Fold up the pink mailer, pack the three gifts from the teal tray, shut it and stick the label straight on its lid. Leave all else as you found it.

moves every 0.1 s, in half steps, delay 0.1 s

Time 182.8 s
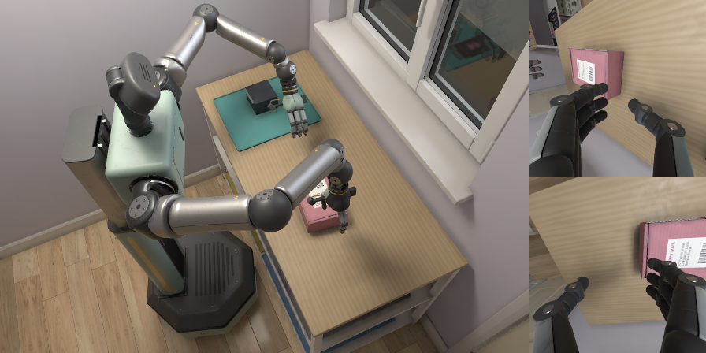C556 R538813416502600493475507596085t500448645i523550647m500551646r477551647e489717369 L512821513515577437482564574030t500525645i523477647m500477647r477477646e432738582

hold
hold
hold
hold
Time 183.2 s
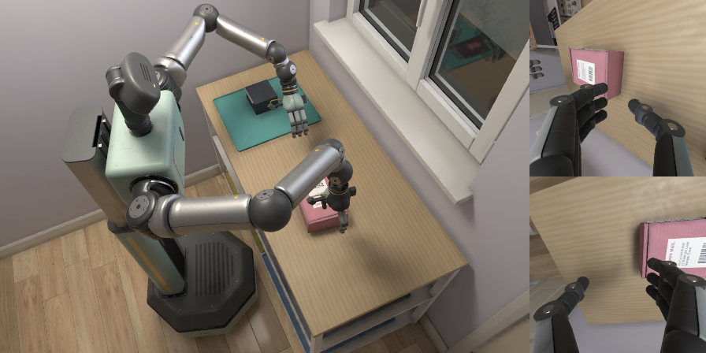C556 R538813416502600493475507596085t500448645i523550647m500551646r477551647e489717369 L512821513515577437482564574030t500525645i523477647m500477647r477477646e432738582

done
